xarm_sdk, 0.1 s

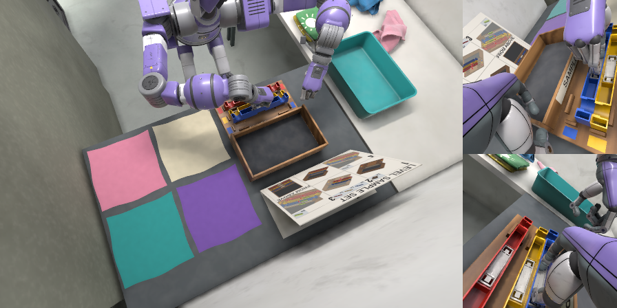R 500 113 62, 3 3 -100, -10 99 3, 16, tips 11 27 124, 14 72 126, 6 44 64, -10 43 57. L 524 282 106, 2 3 -100, -83 56 0, 14, tips 17 -26 107, 17 -67 108, 7 -44 74, -10 -40 66. Base. Camera 938 -177 933, -29 13 -95, 30 95 4
right.set_servo_cartesian([499.8, 113.0, 61.7, 178.4, 1.6, -174.4])
right.set_gripper_position(142)
right.move_thumb(10.6, 27.0, 123.7)
right.move_index(13.9, 72.1, 125.6)
right.move_middle(6.4, 43.9, 64.2)
right.move_ring(-10.0, 42.6, 56.8)
left.set_servo_cartesian([523.6, 282.1, 106.3, -179.8, 1.8, -123.8])
left.set_gripper_position(126)
left.move_thumb(17.4, -26.3, 106.6)
left.move_index(17.1, -67.3, 108.2)
left.move_middle(6.6, -43.8, 73.6)
left.move_ring(-10.0, -40.2, 65.8)
base.move(0.0, 0.0, 0.0)

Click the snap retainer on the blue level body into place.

right.set_servo_cartesian([490.2, 113.8, 55.2, 179.1, 0.1, -172.4])
right.set_gripper_position(10)
right.move_thumb(15.6, 34.5, 122.2)
right.move_index(15.9, 60.6, 123.1)
right.move_middle(6.4, 44.1, 63.4)
right.move_ring(-10.0, 43.0, 56.0)
left.set_servo_cartesian([522.3, 282.1, 107.1, -179.8, 1.9, -123.8])
left.set_gripper_position(128)
left.move_thumb(17.4, -26.4, 106.5)
left.move_index(17.1, -67.3, 108.1)
left.move_middle(6.6, -44.0, 73.4)
left.move_ring(-10.0, -40.2, 65.9)
